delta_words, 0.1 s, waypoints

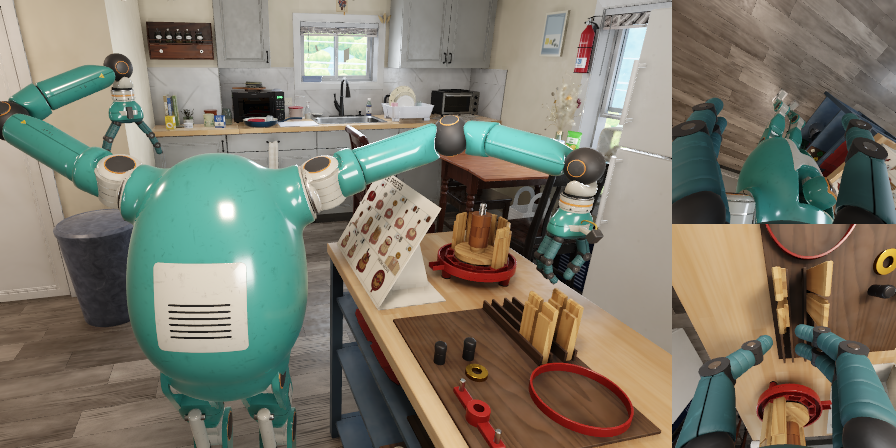R 480 429 824, -1 100 0, -98 -1 -18, 24, tips 0 -21 146, 12 20 147, -12 20 146. L -591 267 1255, 1 100 0, 76 0 65, 126, tips 0 75 145, 12 -74 147, -12 -74 147. Base. Camera 605, 0 36 93, 100 -1 0

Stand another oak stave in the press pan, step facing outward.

R right 4 down 10 near 11 ccw 2 close 1t500500500i500499500m500499500 L right 0 tipaway 0 B500500500
